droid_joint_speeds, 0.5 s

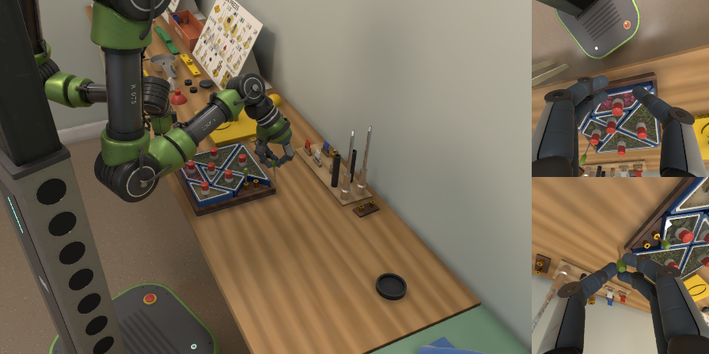R joints -4 -17 122 -31 -82 -109, 412 -240 961, 16 12 -98, -42 90 4, 0, tips 0 -11 144, 12 11 147, -12 2 144. L joints -59 -18 115 -37 -108 -78, 255 45 911, -2 -3 -100, 62 79 -4, 32, tips 0 25 145, 12 -24 147, -12 -24 146. Torso joints 758. Base. Camera -346 -1024 1774, 53 57 -62, 73 -68 0

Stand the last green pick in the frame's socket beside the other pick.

[-0.40, 0.10, -0.25, -0.14, -0.14, 0.46, 1.00, 0.000, 0.000, 0.000, 0.000, -0.002, -0.002, 0.000, 0.000, 0.000, 0.00, 0.00, 0.00, 0.00, 0.00, 0.00, 0.74, 0.000, 0.000, 0.000, 0.000, 0.000, 0.000, 0.000, 0.000, 0.000, 0.000, 0.000, 0.000, 0.000]
